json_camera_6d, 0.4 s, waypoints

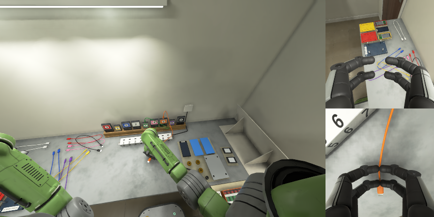R -74 336 781, 0 72 70, 89 32 -32, 0, tips 19 -7 130, 18 7 130, -18 8 131, -18 -7 131. L -633 240 438, -64 50 58, 11 -69 72, 20, tips 18 18 131, 18 -18 130, -18 -18 130, -18 18 130. Base. Camera 806, 0 -72 -69
{"right": {"position": [-0.074, 0.336, 0.781], "rotation": [0.454, -0.619, 0.641, 0.891, 0.318, -0.324], "gripper": 0.000, "thumb": [0.019, -0.007, 0.130], "index": [0.018, 0.007, 0.130], "middle": [-0.018, 0.008, 0.131], "ring": [-0.018, -0.007, 0.131]}, "left": {"position": [-0.633, 0.240, 0.438], "rotation": [-0.760, -0.521, -0.388, 0.105, -0.688, 0.718], "gripper": 0.020, "thumb": [0.018, 0.018, 0.131], "index": [0.018, -0.018, 0.130], "middle": [-0.018, -0.018, 0.130], "ring": [-0.018, 0.018, 0.130]}, "base": [0.000, 0.000, 0.000]}

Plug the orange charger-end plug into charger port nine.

{"right": {"position": [-0.069, 0.298, 0.753], "rotation": [0.483, -0.753, 0.447, 0.872, 0.364, -0.329], "gripper": 0.000, "thumb": [0.019, -0.001, 0.126], "index": [0.018, -0.003, 0.124], "middle": [-0.018, -0.002, 0.125], "ring": [-0.018, 0.002, 0.126]}, "left": {"position": [-0.634, 0.240, 0.438], "rotation": [-0.760, -0.521, -0.389, 0.105, -0.689, 0.718], "gripper": 0.020, "thumb": [0.018, 0.019, 0.131], "index": [0.018, -0.019, 0.131], "middle": [-0.018, -0.019, 0.131], "ring": [-0.018, 0.019, 0.131]}, "base": [0.000, 0.000, 0.000]}
